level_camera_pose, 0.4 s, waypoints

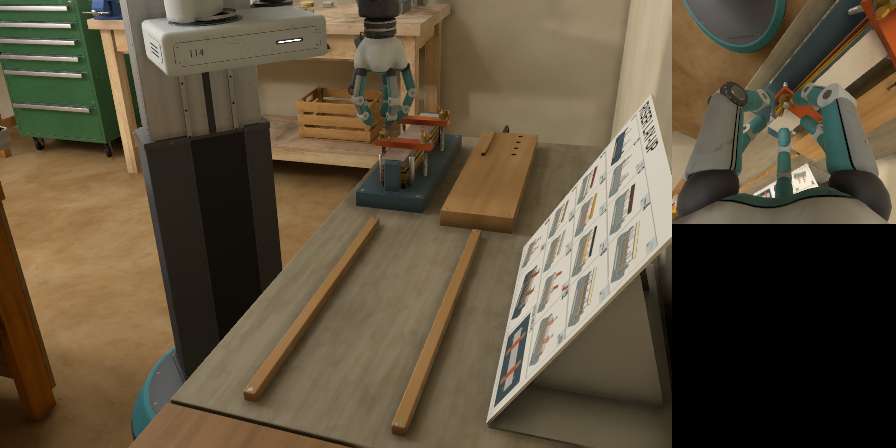R 71 371 1237, 0 100 0, 83 0 -55, 45, tips 0 -31 146, 29 -10 146, 18 25 147, -18 25 147, -29 -10 147. Camera 491, -2 44 90, 100 5 0
R518593559500600500583500445045t500500500i500500500m500500500r500500500l500500500

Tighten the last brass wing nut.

R517594559500600500600500497045m500499500
